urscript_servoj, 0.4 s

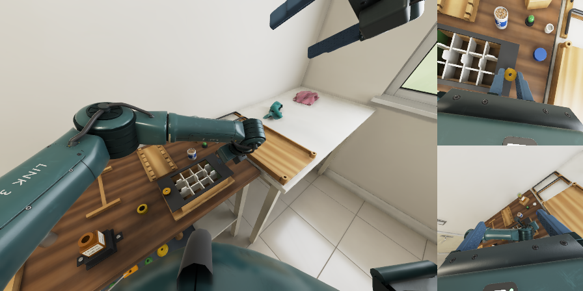R joints 93 57 -33 123 -87 89 60, 402 -177 479, 69 50 -52, 32 -86 -40, 110. L joints 92 -9 -104 76 -112 91 118, 494 -70 99, 43 27 -86, 52 -85 0, 25. Torso joints 364. Base. Camera 113 -9 500, 75 -8 -66, -11 -99 0
servoj([1.6204, 0.9877, -0.5788, 2.1426, -1.5263, 1.5512, 1.0552]) # right
rq_move(0) # right
servoj([1.6064, -0.1532, -1.8120, 1.3244, -1.9487, 1.5879, 2.0625]) # left
rq_move(198) # left
set_torso([0.364])
set_base([0.000, 0.000, 0.0000])

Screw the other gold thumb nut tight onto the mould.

servoj([1.5911, -0.1370, -1.8271, 1.3017, -1.9634, 1.5592, 2.0370]) # left
rq_move(252) # left
